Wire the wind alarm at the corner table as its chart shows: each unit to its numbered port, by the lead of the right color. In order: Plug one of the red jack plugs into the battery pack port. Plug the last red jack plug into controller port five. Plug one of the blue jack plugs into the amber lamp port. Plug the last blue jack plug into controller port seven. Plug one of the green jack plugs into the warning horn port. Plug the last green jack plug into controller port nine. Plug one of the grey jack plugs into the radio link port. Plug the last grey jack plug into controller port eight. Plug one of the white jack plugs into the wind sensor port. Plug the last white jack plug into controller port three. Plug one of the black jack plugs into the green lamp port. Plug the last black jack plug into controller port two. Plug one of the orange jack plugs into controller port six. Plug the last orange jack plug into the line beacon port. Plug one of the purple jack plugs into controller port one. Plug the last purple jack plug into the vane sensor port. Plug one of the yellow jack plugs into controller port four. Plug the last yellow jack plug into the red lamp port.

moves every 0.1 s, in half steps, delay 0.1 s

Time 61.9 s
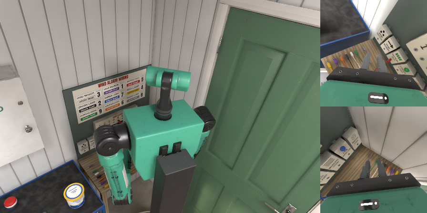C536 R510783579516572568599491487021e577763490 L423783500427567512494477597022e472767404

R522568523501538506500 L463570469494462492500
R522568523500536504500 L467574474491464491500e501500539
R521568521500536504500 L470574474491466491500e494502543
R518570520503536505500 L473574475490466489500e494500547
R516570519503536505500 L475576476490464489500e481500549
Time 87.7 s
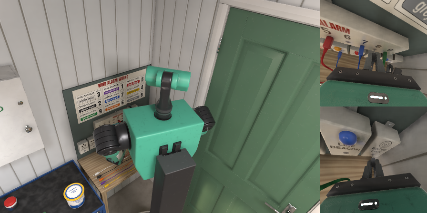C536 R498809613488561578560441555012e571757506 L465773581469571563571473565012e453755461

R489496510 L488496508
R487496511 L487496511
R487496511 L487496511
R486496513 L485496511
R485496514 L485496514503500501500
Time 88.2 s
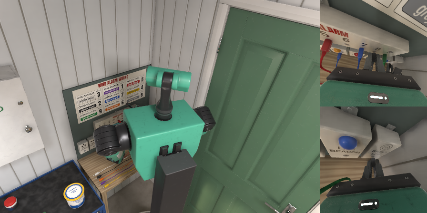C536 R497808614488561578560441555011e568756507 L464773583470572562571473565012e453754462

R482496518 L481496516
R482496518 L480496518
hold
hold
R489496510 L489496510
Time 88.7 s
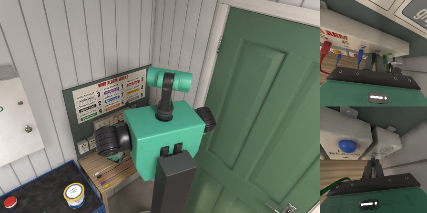C536 R496809615489561578559441555011e566755509 L463773584471573562571473565012e452753464

R494496505 L493498503e493500499
R499496498 L499498498
R502496495 L501498493
R501496493
hold
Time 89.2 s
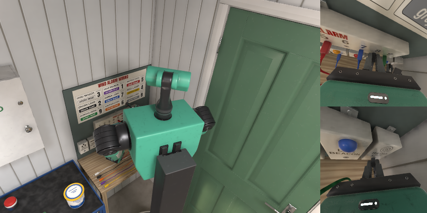C536 R496809615488561578559441555011e568756508 L463773584470572563571473565012e452753462

L499496494
hold
R501496493500500500510 L499496494500500500510
hold
hold
hold
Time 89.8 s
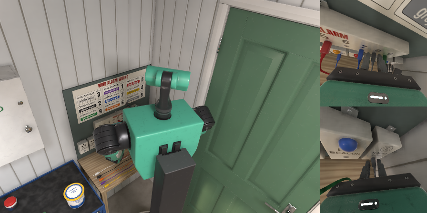C536 R496808615488561579560441555021e569756507 L463773583470571563571473565022e452754462

L501498497
R498496496 L504488489
R500492491 L509476478
R503486483 L515460462500498500500
R504484480 L518452449501494502500
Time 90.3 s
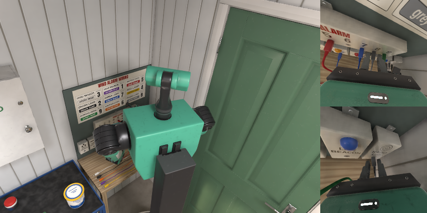C536 R496808614488561578560441555021e570756506 L465771581470571563571473565022e452754461

R503482479 L515452433502488504500
R502482477501502502500 L509460421503480505500e514516469
R503480474502510504500 L497476410503474505500
R505476473502518508500 L488492406503470505500
R504474467501526511500e486512476 L482502402503468505500
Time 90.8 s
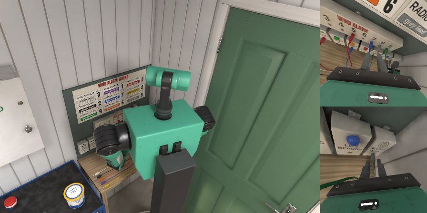C536 R498804609489560579562442553021e573758503 L468760564460569560563473573022e456759452

R506472466502530513500 L481504400503468505500
R508474465502532514500 L479506401503468505500e507520446
R509474463501534515500 L476508403503468505500e505518445
R513476463501536515500 L463514409502468504500e506516444
R515480462502534514500 L449518416503466501500e526514434
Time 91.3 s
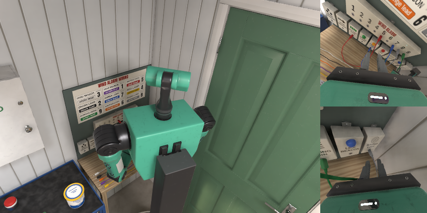C536 R500797600503559580581451533021e569762494 L463761538442566548541473587022e459765437

R521492465502534514500 L438522421502466499500e525512437
R527504469502534514500 L434524427500468500500e530508441
R533518476501534515500 L431526431500468500500e532504447
R533526482501534515500 L431526431499466498500
R533528486501534515500 L433524430498468496500e528500460
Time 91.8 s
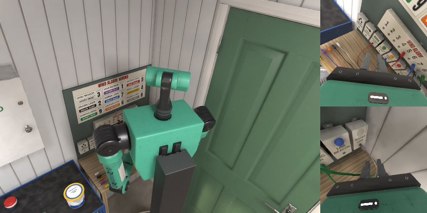C536 R507797592519560577593463505021e563765484 L447767518430566529514472595022e465768420

R532530487502534514500 L433526430496468495500e536498463
R532530487502534514500 L433528430496468495500
R532530487501534515500 L437530433495470494500
R530530488501534515500 L441542437493470495500
R528532489501534515500 L448556443492470493500
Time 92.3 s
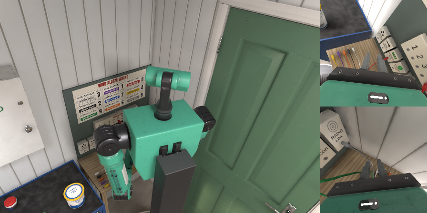C536 R515806589534564569594477475021e558765480 L429775501428570506485476596022e471768410

R526534490501534515500 L461568452492470493500
R523534491501534515500 L472578460492470493500e504500505
R519532493502534514500 L476584465490472494500e501500511
R514532493502534514500 L476584467489472492500e502500517
R511530495501534515500 L477584467489472492500e500500524
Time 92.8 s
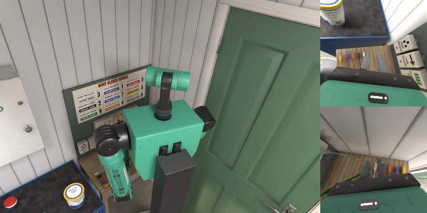C536 R522815587544569558584490447021e551764480 L419794489434573482458485589022e472768409

R507528497501532515500 L478584468489472492500e498500528
R505524497501524511500 L483584473489474492500e494500534
R504520498502516508500 L488580479489476492500e491498537
R502518499500508504500 L491570486493482495500
R503514501 L494560492496488497500
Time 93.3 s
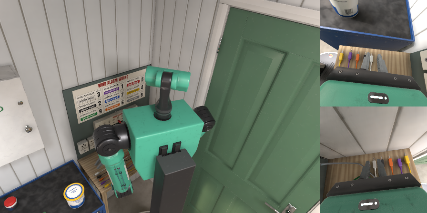C536 R523823587549574547569500428021e546762484 L413816481447574459436497577022e471768416

R503512501 L496546495499494498500
R502510499 L498532496
L499514498
L499504498
R501498497
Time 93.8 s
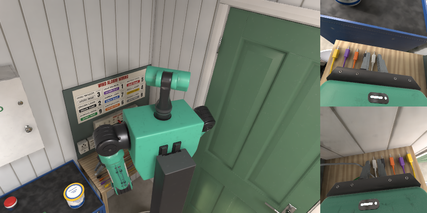C536 R524826587549574546568500427021e545761486 L412828480451574454432500573022e470767420

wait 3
R502498499 L502498499
L504498498
R502498499
hold
hold
R504510500 L499510503
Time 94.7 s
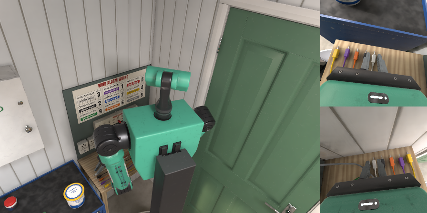C536 R524826588549574546568500427021e545761486 L412828480451574455432500573022e470767420

R505524502500502500500 L498522505
R504532503 L499530503
R501528502 L500528500
R502518499 L500518500
R503508496 L502508499
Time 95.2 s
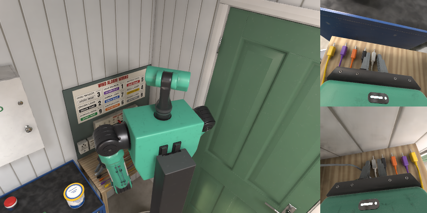C536 R524832588550574545568500426021e545760489 L412833481451574454432500573022e469767422

hold
hold
L499498498
R500498500501500502478 L499498498500500500478
hold
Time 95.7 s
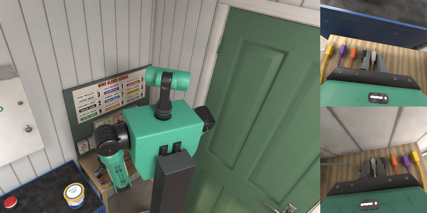C536 R525834588549574545568500426021e545760489 L412835481451574455432500573022e469767422

R501498497500500500500
hold
hold
hold
R499482498 L502494499
R498466496 L502488499
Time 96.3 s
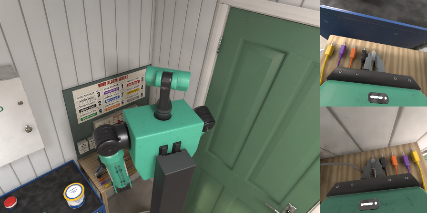C536 R525834588549574545568500426011e545760489 L412835481451574454432500573012e468767422

R497448495500496500500 L502484499
R497434493500492500500 L502480499500502500500
R492422493501486502500 L502476499500504500500
R489414492501480502500 L502474499501506502500
R485412487499474503500e526514467 L498472501504514505500
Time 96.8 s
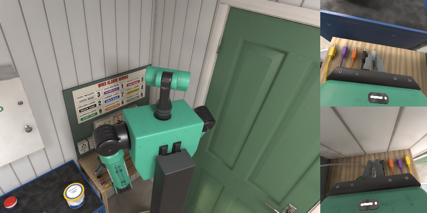C536 R523819587546575548572501431011e547763482 L412830482450574455433500574012e469767421

R481412483499470503500 L497468504506524508500
R477416480501470502500 L498464505507532510500e491504449
R474416477501470502500 L499460507507534510500e487504444
R470418474501470502500 L495458507507536510500
R468418475500470504500 L493458508505536511500
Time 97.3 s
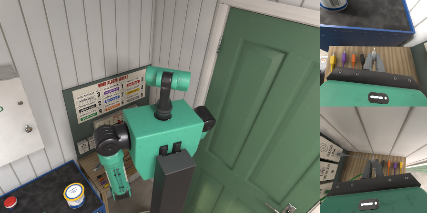C536 R518797583530576558588503452011e553766473 L412822483437573472452492587012e469768410

R465418473500470504500 L491458509505536511500
R463422469501470502500e512502497 L489458510503536510500
R454436460501470502500e508502494 L487458511503536510500
R444450452499470503500e504502489 L484460512500536509500
R436460444500470504500 L482462513499536507500
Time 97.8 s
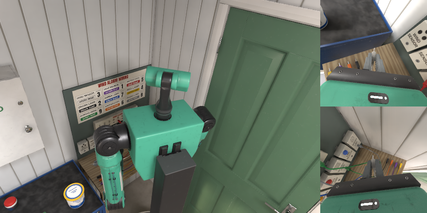C536 R508777575511576564597505478011e556767470 L409811486426567497484486598012e462768396

R433466443500470504500 L480462514496536506500
R432470442499470503500 L480464514496538506500
R434470441499470503500 L478468515495538504500e436490469
R433470439500470504500 L476474520493536503500e432488477
R431470440500470504500 L476482525492536502500e431488486
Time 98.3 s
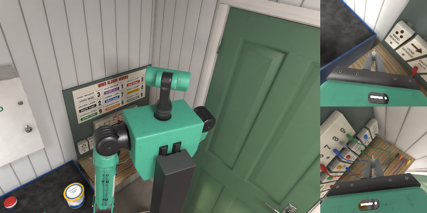C536 R490768560491576564600508505011e555767465 L404802490426563521518489598012e449766386

R432472442500470504500 L475496527491536500500
R431476444500468504500 L478510528490536498500
R424482452499468503500e484496508 L482518527489536496500
R417490460499470503500e479494517 L485520525488536494500
R414500468500470504500e476494518 L487520524490536494500
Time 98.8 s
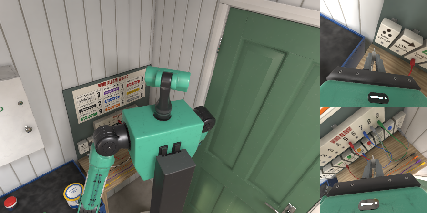C536 R471761545471575559594510533011e552767464 L398802497436567538549497587012e432762384

R412508473500470504500e479494526 L489520523489534492500
R413512480500470504500e489492556 L491516518492530493500
R413514486500470504500e487488562 L492514515493524495500
R421520498499472503500e479486550 L495514513496514495500
R427524509499476503500e473484542 L493510512499506498500
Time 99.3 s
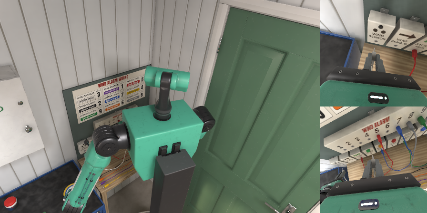C536 R447763538454574549581512557011e547765474 L394808503453574548572500570012e416757384

R442526517499484503500e482484551 L494508510
R456524523499490503500e492484557 L495506507
R474518524e494486543 L496506506
R483514519 L498504505
R492506511 L499500503
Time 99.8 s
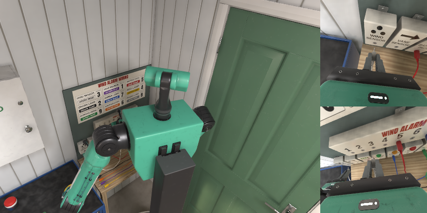C536 R431770543447574542573514567011e542760486 L392811506455574549574500568012e414757387

hold
hold
R504498498
hold
hold
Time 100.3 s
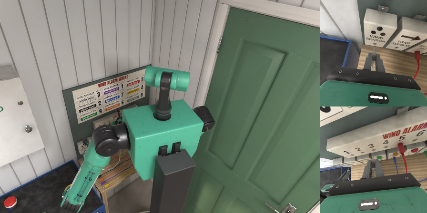C536 R430771544447574542573514567011e541760487 L391811506455574549574500568012e414757387

L504498498
R504498500
L504498500
hold
hold
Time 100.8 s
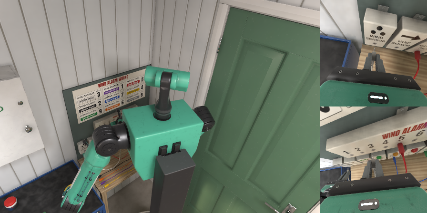C536 R430771544447574542573514567011e541760487 L392811506455574549574500568012e414757387

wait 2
R503498501 L502496499
R503498505 L498496501
R500496509 L495494503
R500496509 L493494503
R498496510 L493494503
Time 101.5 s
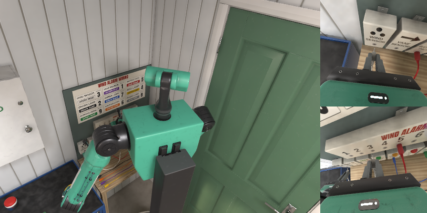C536 R430771545447574542573514567011e541760487 L391811507455574549574500568012e414757388

R498496510 L494496505
R497496508 L495496507
R496498506 L495496507
R495498507 L495498507
R495498507 L495498507
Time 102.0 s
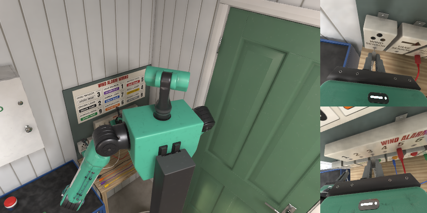C536 R428771548447574542573514567011e539758489 L389811509455574549574500568012e412757390

R495498509 L493496508
R495496509 L492496511
R494496510 L490496511
R493498512 L490496511
R492498511 L489496514
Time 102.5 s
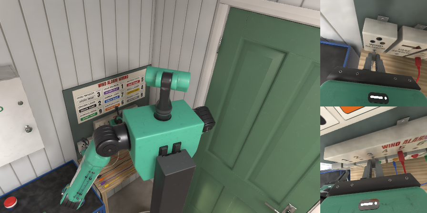C536 R427771550447574541573514567011e537757491 L387811510455575549574500568012e412757392

R489498514 L485496516
R488498517 L483498519
R484498519 L483498519
R486498518 L483498519
R486498518 L482498522
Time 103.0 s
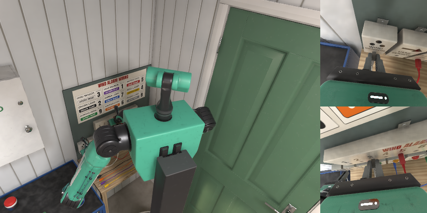C536 R426771551448575541573514567011e536756492 L386811511456576548574500568012e411757394

hold
hold
R490498511 L487498515
R496498506 L493498508
R501498502 L499498503
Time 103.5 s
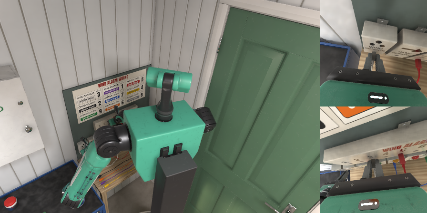C536 R426771551448575541573514567011e535756492 L386811511456576548574500568012e411757394

R505498497 L504498498
R505498497 L505498497
hold
hold
hold
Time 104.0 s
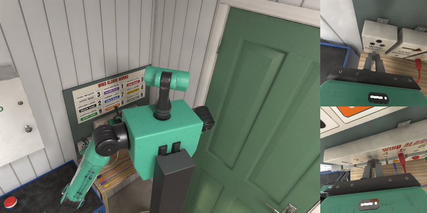C536 R426771551447574542573514567011e537757491 L386811511455574549574500568012e412757392

R505498497500502500510 L504498498500500500510
hold
R505496497500500500500 L504496498
hold
R506492495 L503494496
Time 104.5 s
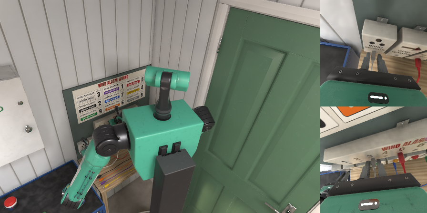C536 R426771550447574542573514567021e537757490 L387811511455574549574500568022e412757392

R515482489 L505490493
R525466479500502500500 L509486491e491494495
R537452471500504500500 L512482488
R554448470502510499500 L515478484
R571454473501518497500 L518474482501496502500
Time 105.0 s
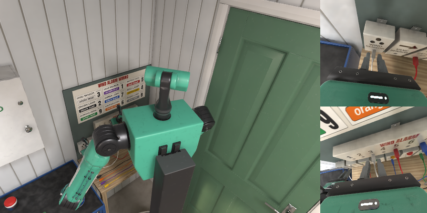C536 R432763546448574543574514566021e539759488 L388808509455574549574500568022e411756390

R587468478501524497500 L517470481504488503500
R597486485501530497500 L518466478506480504500
R602498491500532496500e544520468 L519464475508472507500
R604504495500532496500 L520462473511466508500
R605508496500534496500 L521462470510464506500
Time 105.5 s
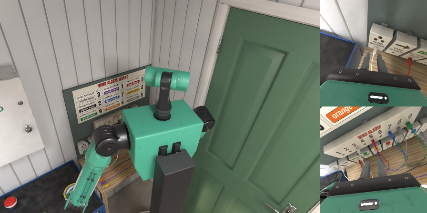C536 R456758542462575554588512546021e549764480 L393800503444570544561499579022e418759386

R605510501500534496500 L523464469512464506500
R599514512501532497500 L526474467512464506500e563518503
R593524533501534497500 L530488466511464504500e566518504
R585530548500534496500 L533506467510464502500e570516507
R580534555500532496500 L534520468509462500500e570514511
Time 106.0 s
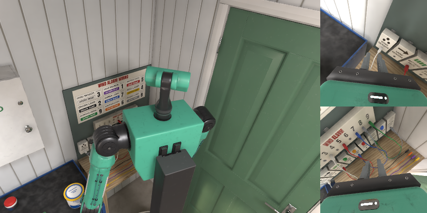C536 R481763546481575563598510518021e561767471 L399794495429564530533492594022e436764386

R577534559500532496500 L532528469506462499500
R575536559500534496500 L531532472505464497500
R575534559501534497500e512500512 L530536470505464496500
R572534557501532497500e512498516 L530536470504464494500
R572536557501532497500e508498516 L531534472503462492500
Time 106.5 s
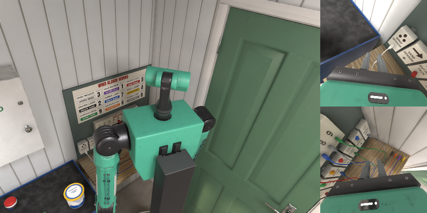C536 R501772562503576565599507488021e566768472 L407802487424565508499486599022e453767389

R570542553500532496500 L532534474501462493500
R566552546500532496500 L529536473500464491500
R557564535501532497500 L529538473497464490500
R548576526501532497500 L527538474495464489500
R543582520500532496500 L524540475495466489500
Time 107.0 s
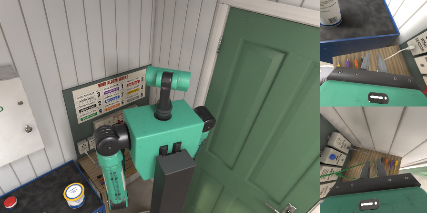C536 R517787575524576561591504459021e566767475 L415812480431570483465488593022e467768397

R541584516500532496500e485498511 L516540479495466489500
R538582515501532497500e485496516 L510538484493464490500
R536582516501530497500 L507534488493468490500
R529582515501530497500 L505530491494474492500
R522578509501526497500 L503526492495482494500
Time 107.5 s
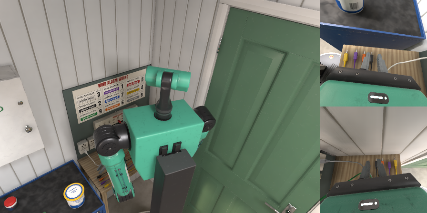C536 R528810580543575551576501435021e562767477 L418822476446574460438497578022e474767409

R513566505501518497500 L500520496
R509554500500510500500 L498518496
R503540501 L498514496
R502526499 L498508496500498500500
R500510500500500500500
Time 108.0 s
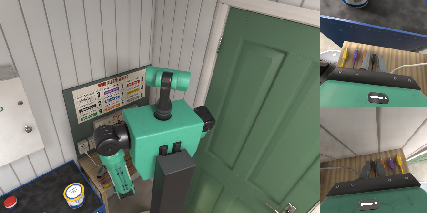C536 R530826582549574546567501426021e556765482 L418828475450574455433500574022e474767414

R500500500
hold
hold
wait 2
R499496498 L499500498
hold
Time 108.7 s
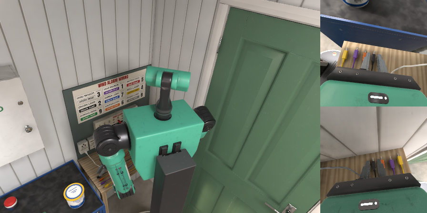C536 R530827582549574545567501426021e556765483 L418828475450574455433500574022e474767414

hold
L501498497
hold
R499500498 L501500497
R497512499 L497510499
R498524501 L496522500
R498530501 L496530500e486502507
R499528498498500501500 L498528501
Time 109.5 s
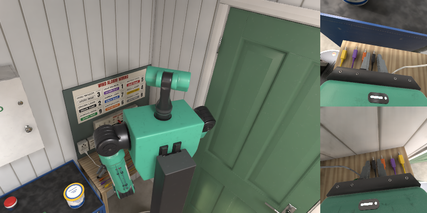C536 R530829582549574545567501426021e555764484 L417830475450574455433500574022e473767415

R499518498 L501518497
L501508497
R502500499
hold
hold
